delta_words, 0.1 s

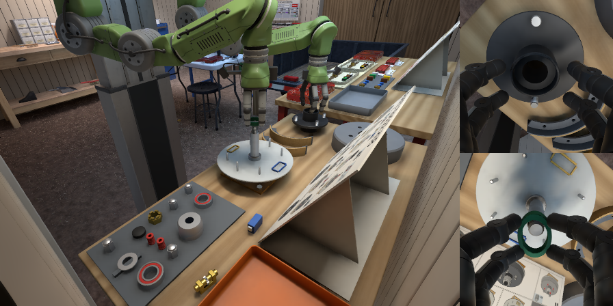R 54 274 614, 0 100 0, 11 0 99, 23, tips 19 -21 146, 18 18 145, -18 18 145, -18 -21 146. L 295 355 890, 0 100 0, 16 0 -99, 60, tips 18 38 147, 18 -38 147, -18 -38 147, -18 38 147. Base. Camera 450, -3 53 85, 100 5 0

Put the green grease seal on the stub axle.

R right 1 down 6 away 1 tipaway 0 close 15t500503499i500496499m500495498r500504499 L right 0 open 1i500500500m500500500r500500500 B500500500
